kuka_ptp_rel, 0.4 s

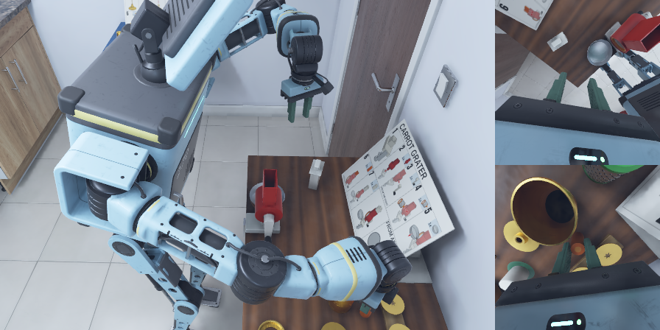R joints 90 20 -90 48 -97 77 -122, 619 -219 871, 1 0 -100, 48 88 0, 25. L joints 123 49 -92 121 -73 94 20, 378 200 1135, 1 -2 -100, -78 -62 1, 41. Torso joints 489. Base. Camera 385 -692 1798, -13 70 -70, 98 18 0

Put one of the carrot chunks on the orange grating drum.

R: PTP_REL {A1 2.37, A2 1.25, A3 0.37, A4 3.47, A5 0.50, A6 2.62, A7 1.71}
R: GRIP(0.0)
L: PTP_REL {A1 0.00, A2 0.06, A3 0.01, A4 0.07, A5 0.00, A6 -0.01, A7 0.02}
